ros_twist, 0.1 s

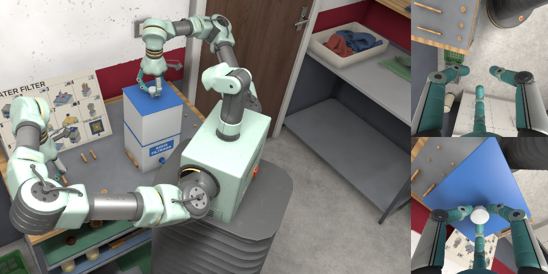R 400 -250 1151, 0 0 -100, 17 98 0, 31, tips 0 -23 146, 20 11 146, -21 12 146. L 456 272 1154, 0 1 -100, -97 -25 0, 43, tips 0 30 146, 25 -15 146, -26 -14 146. Base. Camera -175 812 2065, 23 -69 -68, -91 -40 11

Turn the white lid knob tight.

right_twist: {linear: {x: -0.004, y: 0.000, z: 0.002}, angular: {x: -0.01, y: 0.00, z: -1.63}}
right_gripper: {position: 0.016}
right_thumb: {thumb_x: 0.000, thumb_y: 0.000, thumb_z: 0.000}
right_index: {index_x: 0.000, index_y: 0.000, index_z: 0.000}
right_middle: {middle_x: 0.000, middle_y: 0.000, middle_z: 0.000}
left_twist: {linear: {x: 0.000, y: 0.000, z: 0.000}, angular: {x: 0.00, y: 0.00, z: 0.00}}
left_gripper: {position: 0.043}
left_thumb: {thumb_x: 0.000, thumb_y: 0.000, thumb_z: 0.000}
left_index: {index_x: 0.000, index_y: 0.000, index_z: 0.000}
left_middle: {middle_x: 0.000, middle_y: 0.000, middle_z: 0.000}
cmd_vel: {linear: {x: 0.000, y: 0.000}, angular: {z: 0.00}}
